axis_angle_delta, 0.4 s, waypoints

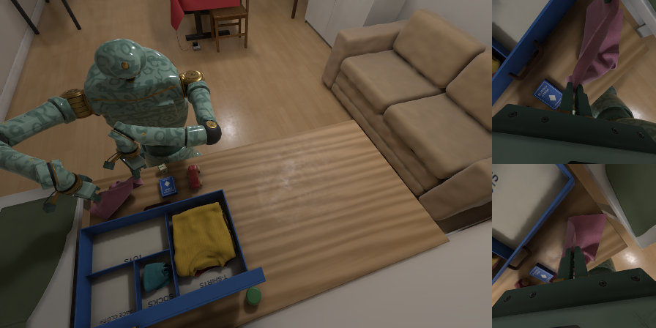R 543 -214 896, -7 8 -99, -51 -86 -4, 4. L 481 -69 896, 12 -18 -98, -86 -52 -1, 6. Base. Camera 1028 187 1677, -51 19 -84, 30 95 4

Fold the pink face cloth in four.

right position: -1.0 -0.1 3.7; rotation: 0.10 -0.12 -0.99 15.5; gripper: 0.2
left position: 0.6 1.4 3.7; rotation: 0.29 -0.31 -0.91 8.5; gripper: 0.4
base: 0.0 0.0 0.0
